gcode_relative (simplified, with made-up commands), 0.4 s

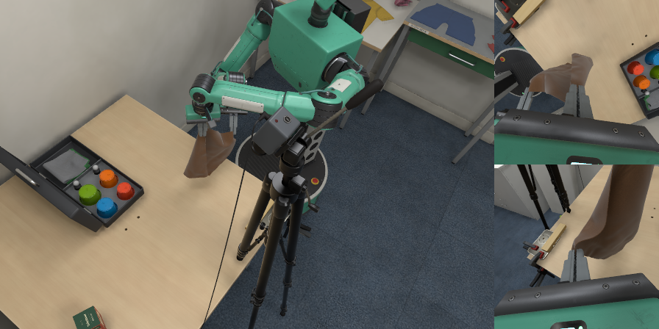R 497 89 249, 47 69 -55, 82 -58 -3, 2. L 664 122 383, 0 0 -100, 90 -43 0, 2. Base. Camera 1139 850 1418, -41 -42 -81, -80 59 11

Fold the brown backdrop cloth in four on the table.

T1 G91 G1 X-4.2 Y-14.6 Z8.0 A-6.4 B5.3 C-5.6 S0.0
T2 G91 G1 X8.5 Y-6.5 Z-10.2 A0.1 B0.1 C-6.7 S0.0
